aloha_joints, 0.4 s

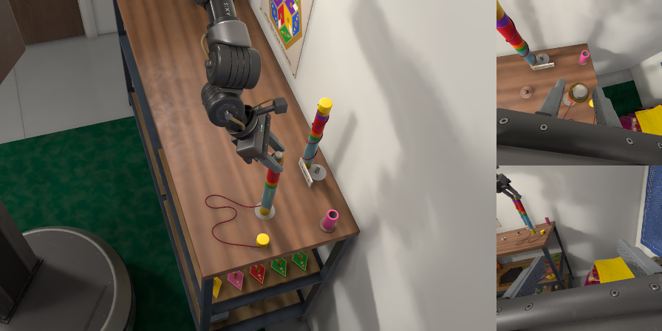R joints -25 56 -42 94 33 32 -140, 335 -367 164, 83 55 -13, 56 -83 2, 110. L joints 74 34 -97 98 -59 -51 -26, 621 250 247, 60 12 -79, 19 -98 0, 42. Torso joints 937. Base. Camera 663 -407 1218, -8 53 -84, 96 28 8
[1.285, 0.594, -1.695, 1.707, -1.037, -0.893, -0.451, 0.39, -0.428, 0.986, -0.736, 1.634, 0.568, 0.567, -2.437, 1.00, 0.937, 0.000, 0.000, 0.000]

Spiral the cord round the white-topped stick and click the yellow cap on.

[1.284, 0.594, -1.692, 1.715, -1.052, -0.889, -0.437, 0.39, -0.426, 0.984, -0.736, 1.632, 0.566, 0.567, -2.437, 1.00, 0.937, 0.000, 0.000, 0.000]
